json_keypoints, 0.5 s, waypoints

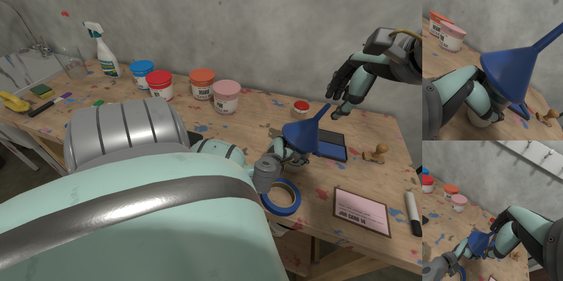R 429 266 314, -4 18 -98, 61 78 12, 44, tips 15 17 124, 21 76 125, 4 77 125, -12 76 122. L 488 328 68, 88 -16 -45, -18 -98 0, 65, tips 15 -6 124, 21 -86 125, 4 -87 125, -12 -87 121. Camera 81 73 544, 26 63 -73, 92 -40 -1
{"right": {"points": [433.7, 244.5, 432.2, 409.3, 240.6, 310.5, 448.5, 290.7, 317.8], "thumb": [14.9, 17.2, 124.2], "index": [20.7, 75.9, 125.2], "middle": [4.3, 76.5, 125.4], "ring": [-12.4, 76.4, 121.5]}, "left": {"points": [382.7, 347.8, 122.9, 480.0, 286.1, 68.5, 495.7, 370.1, 68.3], "thumb": [15.3, -6.0, 124.4], "index": [21.0, -85.6, 125.3], "middle": [4.3, -87.3, 125.2], "ring": [-11.9, -86.9, 121.4]}}

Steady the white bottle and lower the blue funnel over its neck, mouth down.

{"right": {"points": [520.7, 275.6, 408.9, 478.8, 280.7, 292.8, 513.8, 327.2, 296.9], "thumb": [15.1, 19.5, 124.2], "index": [20.7, 73.0, 125.2], "middle": [4.3, 73.8, 125.4], "ring": [-12.4, 73.3, 121.6]}, "left": {"points": [382.5, 348.7, 120.7, 481.4, 294.8, 66.3, 493.7, 364.5, 65.6], "thumb": [13.9, -28.2, 122.5], "index": [21.0, -75.3, 125.3], "middle": [4.1, -80.2, 124.9], "ring": [-11.4, -83.8, 121.4]}}
